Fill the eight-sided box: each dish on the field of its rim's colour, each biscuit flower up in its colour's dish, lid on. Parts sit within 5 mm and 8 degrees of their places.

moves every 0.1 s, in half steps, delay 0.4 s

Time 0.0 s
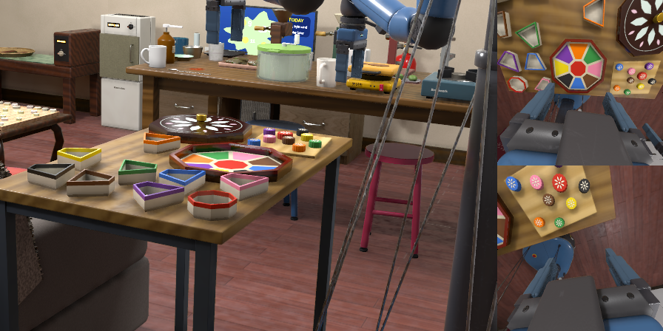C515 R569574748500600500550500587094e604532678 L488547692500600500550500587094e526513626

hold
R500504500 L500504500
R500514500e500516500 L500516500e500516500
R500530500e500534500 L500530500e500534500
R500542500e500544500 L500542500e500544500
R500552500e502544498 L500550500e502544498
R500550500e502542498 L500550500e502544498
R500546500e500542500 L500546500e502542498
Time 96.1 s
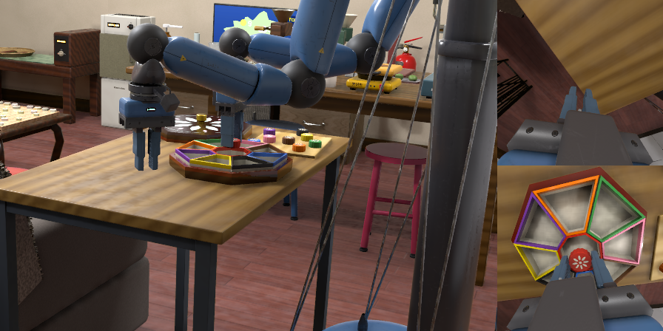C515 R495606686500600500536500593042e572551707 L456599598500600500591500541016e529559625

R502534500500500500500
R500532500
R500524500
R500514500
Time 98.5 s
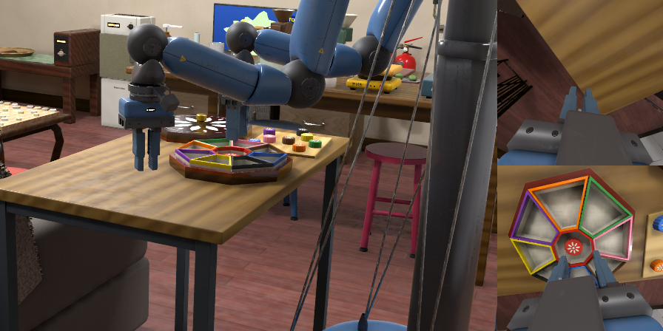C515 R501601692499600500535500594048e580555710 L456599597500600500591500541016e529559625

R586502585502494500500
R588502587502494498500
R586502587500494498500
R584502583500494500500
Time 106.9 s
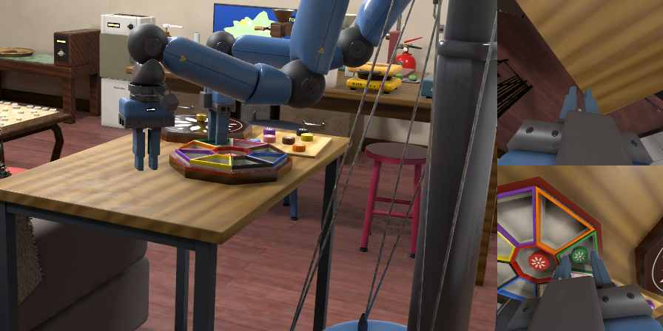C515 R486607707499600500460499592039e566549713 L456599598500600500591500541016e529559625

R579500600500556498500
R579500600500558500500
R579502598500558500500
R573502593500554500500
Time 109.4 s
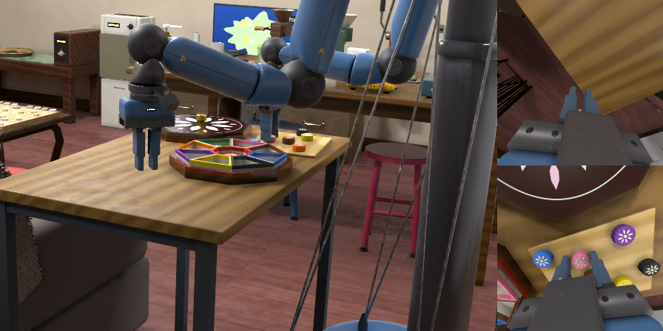C515 R519617750500600500542500591039e595559722 L456599598500600500591500541016e529559625

hold
hold
hold
R500492500
R500478500
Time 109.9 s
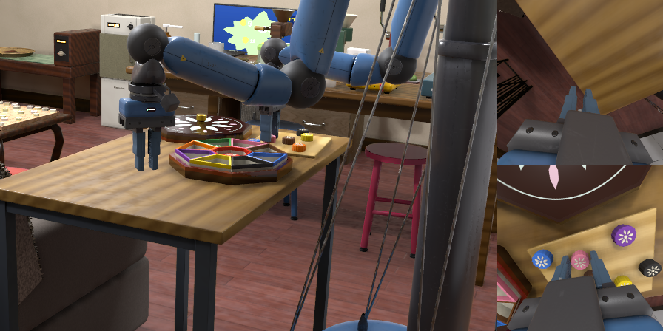C515 R519617750500600500542500591034e595559722 L456599598500600500591500541016e529559625

R500458496
R496444486
R486444461500498498500
R472456433500496498500
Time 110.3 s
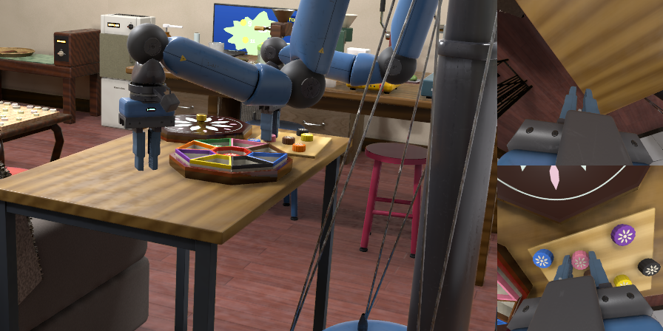C515 R519615750499600500542500591033e595559722 L456599598500600500591500541016e529559625

R461476402500496500500
R455492382500496500500
R452500378498494500500
R453500384498494500500
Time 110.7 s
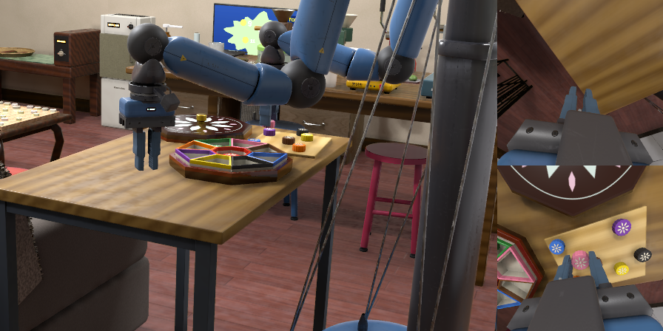C515 R516604741500600500541500591033e592558721 L456599598500600500591500541016e529559625

R464500409
R475500436498498500500
R488508467
R497514488
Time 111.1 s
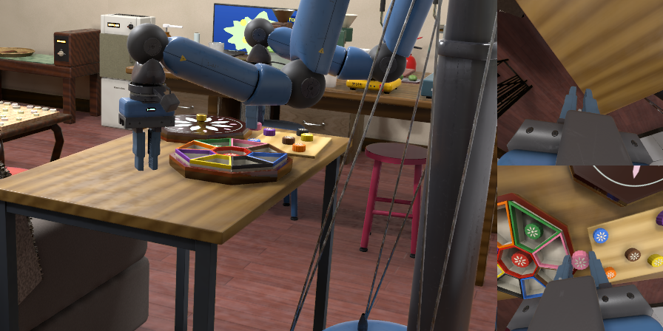C515 R506603716500600500537499593033e585557716 L456599597500600500591500541016e529559625

R500514498
R500512500
hold
hold
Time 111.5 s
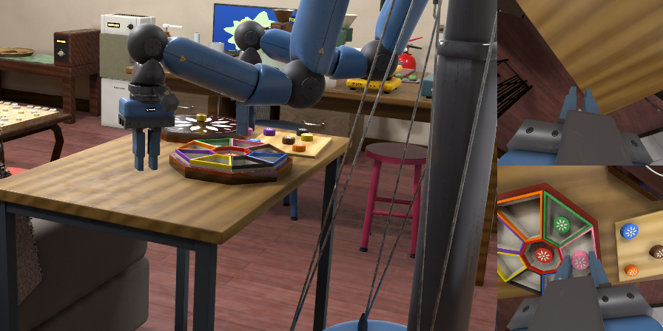C515 R503604707500600500536500593033e582556714 L456599598500600500591500541016e529559625

hold
R500508502
R500516502
R500526500
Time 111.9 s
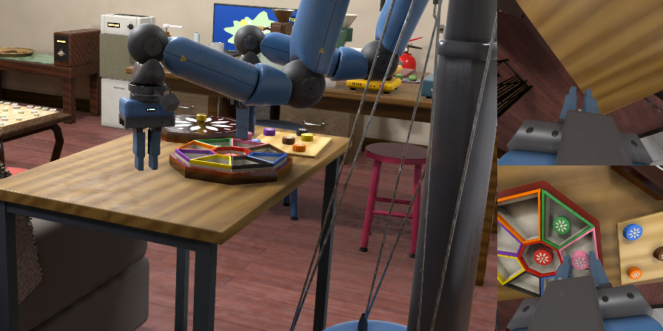C515 R503606707500600500536500593033e582556714 L456599598500600500591500541016e529559625

R500534500
R500532500
R500524500
R500516500
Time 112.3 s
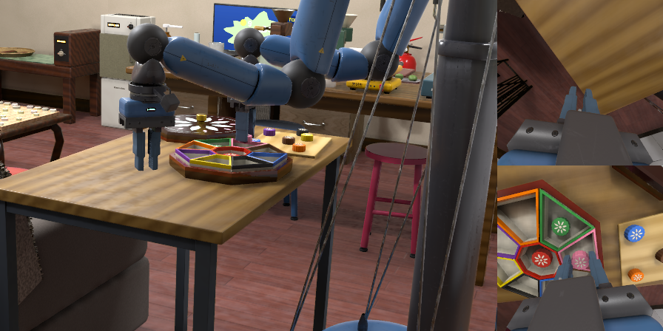C515 R503609707500600500536500593033e582556714 L456599598500600500591500541016e529559625

R500508500
hold
R500500500
hold
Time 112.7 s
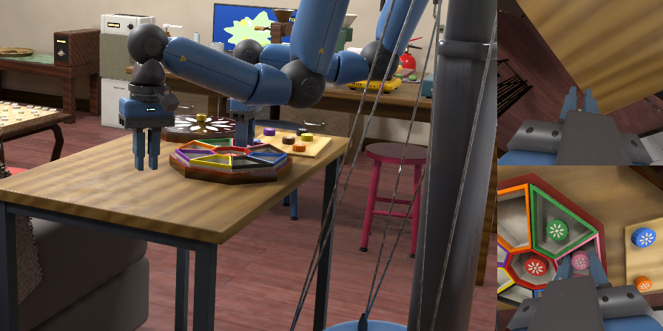C515 R503615707500600500536500593033e582556714 L456599598500600500591500541016e529559625

hold
R502498500500500500506
hold
R500496500
R500494500
R500490500
R500482500
R502460502
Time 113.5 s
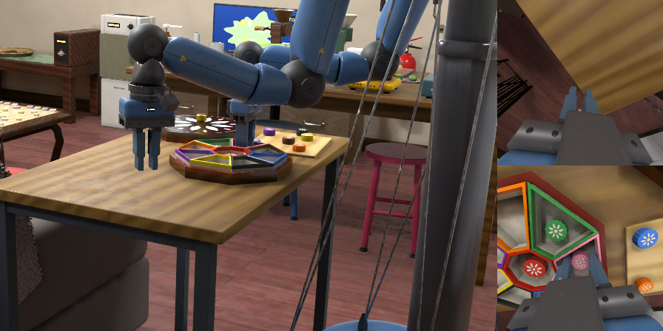C515 R503615707500600500536500593033e582556714 L456599598500600500591500541016e529559625

R505442506
R517446522
R531458541500502500500
R547476565500506500500
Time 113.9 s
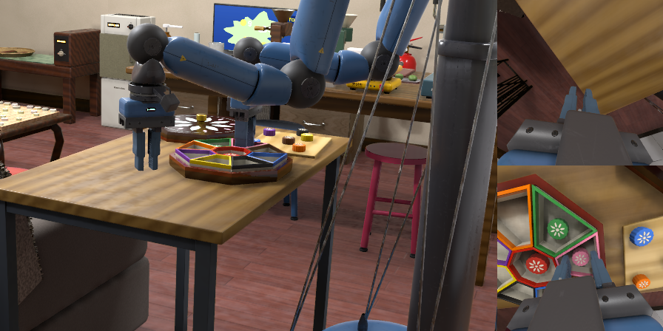C515 R503610707500600500536500593039e582556714 L456599598500600500591500541016e529559625

R562492586502508500500
R569500595502508500500
R569500595500508500500
R569500593500508498500
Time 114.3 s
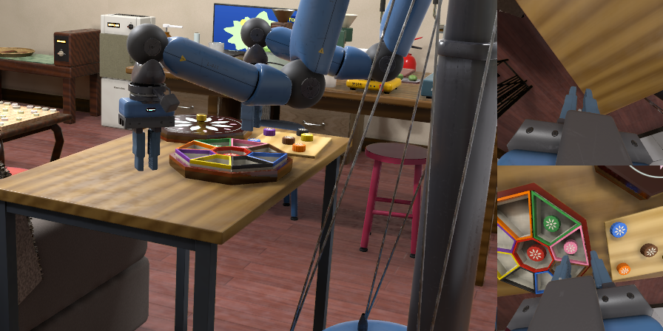C515 R511601718500600500539501592039e588558717 L456599597500600500591500541016e529559625

R564502588502506498500
R550506569502506500500
R535510548
R519526526
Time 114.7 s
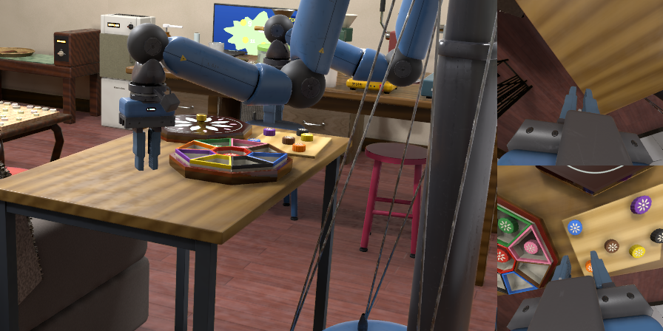C515 R524601737500600499544501590039e600560719 L456599598500600500591500541016e529559625

R507542509
R500538502
R498524500
R500512500
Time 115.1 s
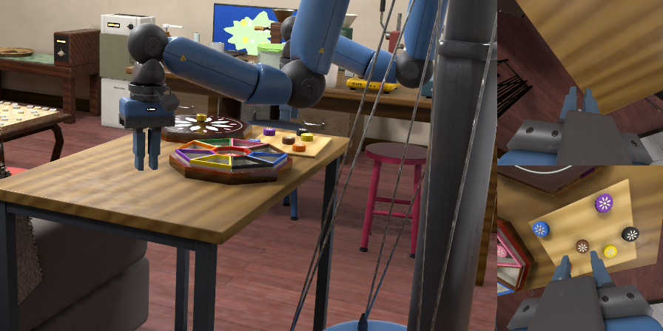C515 R532604748499600500546501589039e605560719 L456599598500600500591500541016e529559625

hold
hold
hold
R498508500
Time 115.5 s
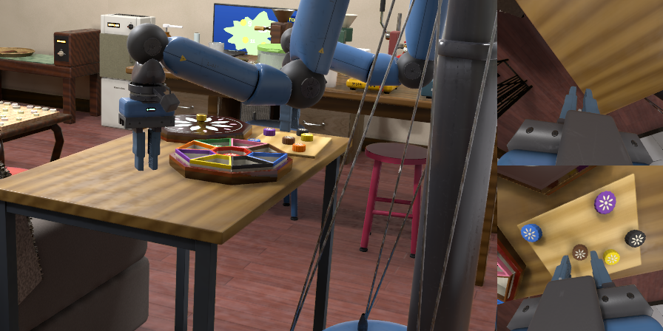C515 R532610748500600500546500589039e606560719 L456599598500600500591500541016e529559625

R498516500
R500524500
R502528500
R500524500
R500516500
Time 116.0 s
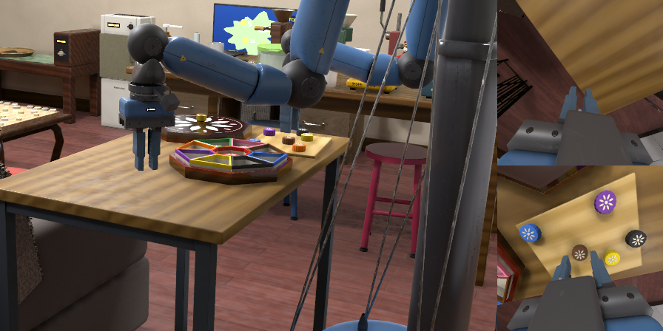C515 R532611748500600500546500589039e606560719 L456599598500600500591500541016e529559625

hold
hold
R500500500
hold
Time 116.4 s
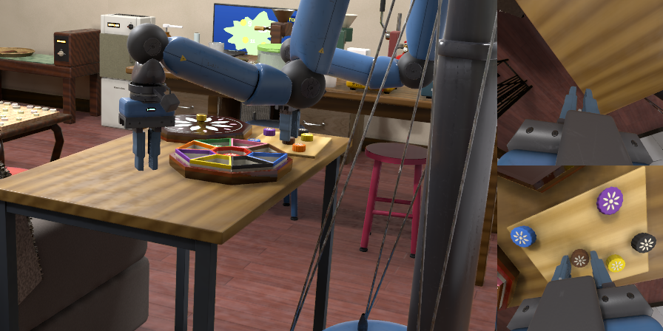C515 R532617748500600500546500589039e607560718 L456599598500600500591500541016e529559625

R500500500500500500493
hold
hold
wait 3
R500498500
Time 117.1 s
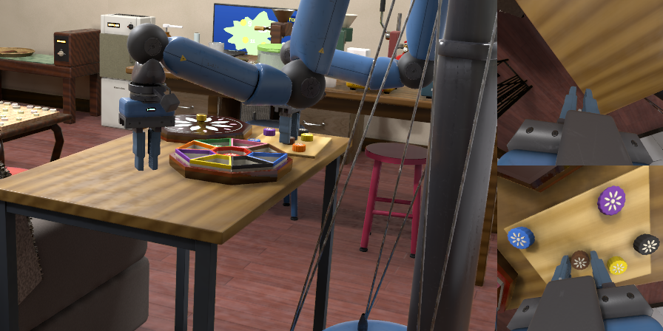C515 R532617748500600500546500589039e607560718 L456599598500600500591500541016e529559625

R500490500
R500478498
R500458496500502500500
R497444488500506500500
R488444463500514500500
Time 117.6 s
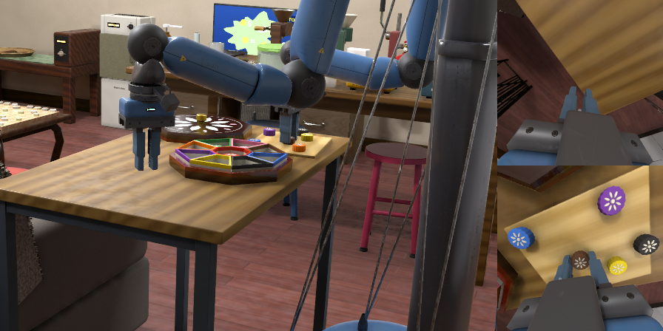C515 R532617748500600500546500589033e607560718 L456599598500600500591500541016e529559625

R479456436500522498500
R470474411500532498500
R464492393500540500500
R461500386498542500500
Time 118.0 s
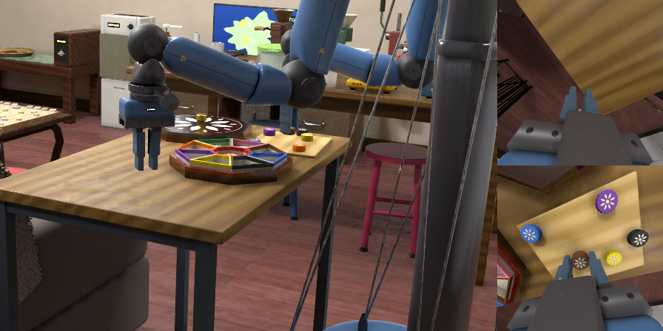C515 R532607746500600500549500587033e606560718 L456599598500600500591500541016e529559625

R461500384498542500500
R461500384498542500500
R464500391498540502500
R473500414498530502500
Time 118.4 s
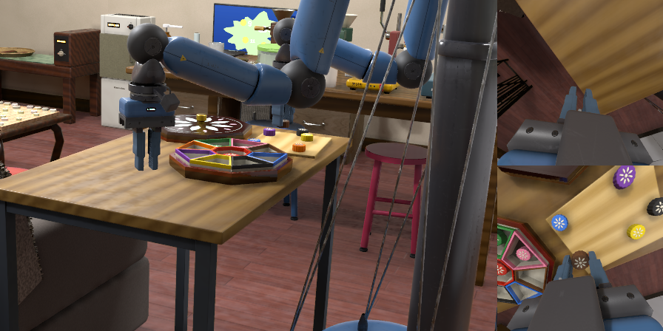C515 R525603725500600501570499572033e602560717 L456599598500600500591500541016e529559625

R480502442498522500500
R489508471
R497514490498504500500
R500516498
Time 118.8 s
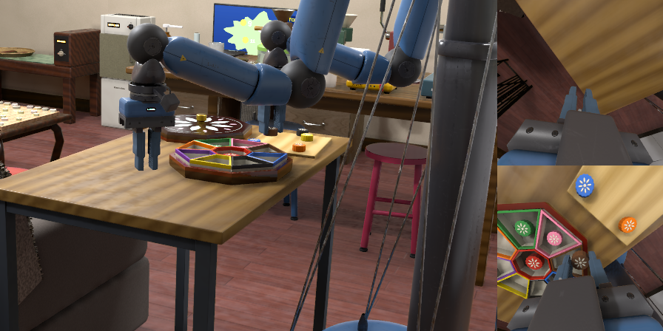C515 R517602701500600501588500548033e594559713 L456599598500600500591500541016e529559625

R500512500
R500506500
hold
hold
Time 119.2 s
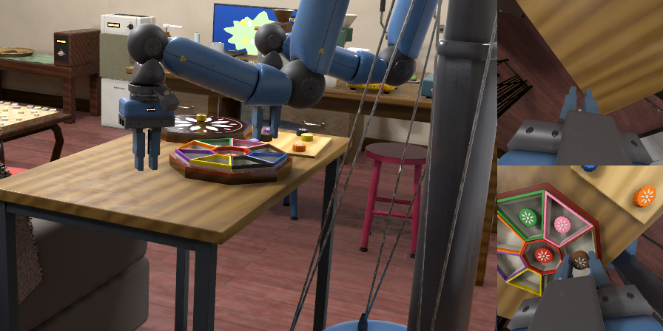C515 R515605696500600500591500541033e592558712 L456599598500600500591500541016e529559625

R500508502
R502516502
R502526500
R500534500
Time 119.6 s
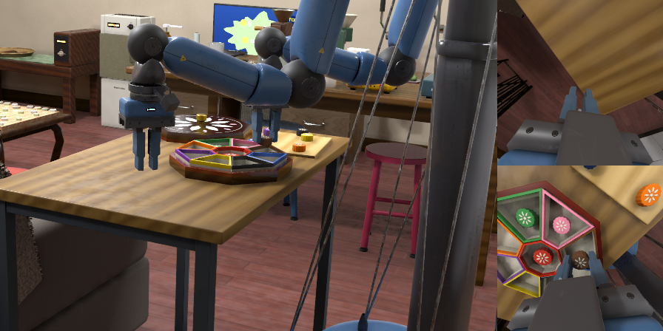C515 R515606695500600500591500541033e592558713 L456599598500600500591500541016e529559625

R500532500
R500524500
R500516500
R500508500
